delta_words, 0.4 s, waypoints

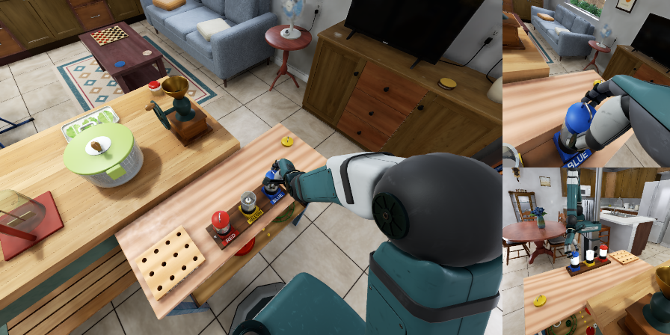R 81 672 393, -35 93 13, 27 -3 96, 60, tips 15 9 125, 24 85 126, 6 85 125. Base. Head 50 57. Camera 805, 0 84 54, 100 0 0

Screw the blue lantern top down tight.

R left 3 up 1 tipaway 1 ccw 36 tipright 30 open 1t500499500i500500500m500501500 B500500500
